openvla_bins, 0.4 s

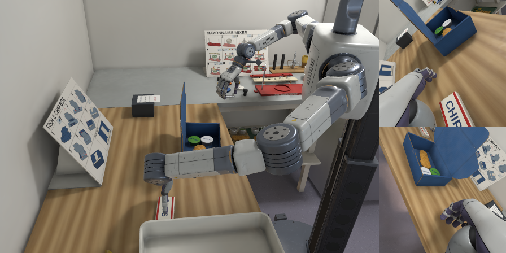R 197 -161 1578, -2 86 51, -77 32 -55, 66, tips 15 6 124, 21 88 126, 4 88 126, -12 88 121, -28 90 109. L -74 225 1042, -1 85 52, -1 52 -85, 96, tips 15 34 109, 21 -127 110, 4 -127 111, -13 -127 108, -29 -120 89. Base. Camera 797, 1 -86 -51

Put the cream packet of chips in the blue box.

128 128 128 128 128 128 176 128 128 128 128 128 128 128 128 128 128 128 128 128 128 128 129 157 138 128 128 128 255 128 125 130 128 130 129 128 131 130 128 130 129 128 129 129 128 128 128
